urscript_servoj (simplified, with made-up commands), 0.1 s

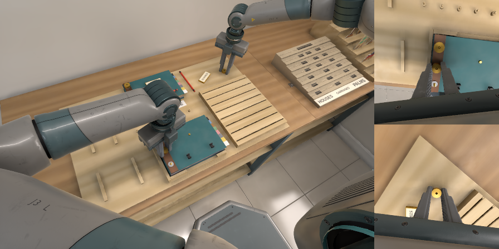R joints 83 25 -113 63 -84 64 -82, 735 -231 23, 0 0 -100, -87 -49 0, 23. L joints 80 46 -103 126 71 -78 -83, 462 206 78, 0 0 -100, 25 -97 0, 21. Torso joints 790. Base. Camera 190 310 695, 45 -30 -84, -47 -88 6
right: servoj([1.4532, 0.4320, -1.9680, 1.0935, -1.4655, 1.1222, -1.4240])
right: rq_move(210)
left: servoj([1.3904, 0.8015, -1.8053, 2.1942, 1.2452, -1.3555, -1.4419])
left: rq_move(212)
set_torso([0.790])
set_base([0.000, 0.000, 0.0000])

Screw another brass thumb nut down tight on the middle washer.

right: servoj([1.4514, 0.4314, -1.9679, 1.0912, -1.4656, 1.1208, -1.4253])
right: rq_move(255)
left: servoj([1.4476, 0.7885, -1.8796, 2.1925, 1.2565, -1.3056, -2.1141])
left: rq_move(232)
set_base([0.000, 0.000, 0.0001])
